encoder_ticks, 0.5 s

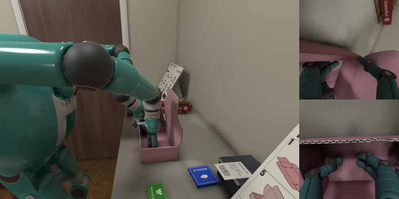R joints 93 40 -100 86 93 -62 -28, 485 -102 18, 1 1 -100, -3 100 1, 32, tips 0 -24 143, 12 26 145, -12 25 145. L joints 97 26 -104 99 43 -79 -49, 520 26 61, 67 16 -72, 67 30 68, 50, tips 0 34 146, 12 -33 146, -12 -33 146. Torso joints 482. Base. Camera 430 -646 425, 8 94 -33, 100 -9 -2
3101,2502,916,3023,3107,1341,1731,32,0,-24,143,12,26,145,-12,25,145,3148,2341,865,3176,2536,1151,1492,50,0,34,146,12,-33,146,-12,-33,146,482,0,0,2048

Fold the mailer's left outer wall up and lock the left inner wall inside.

3090,2495,909,3011,3103,1346,1724,42,0,-30,146,12,29,146,-12,29,146,3133,2334,848,3153,2521,1164,1477,37,0,34,145,12,-27,146,-12,-33,146,480,0,0,2048
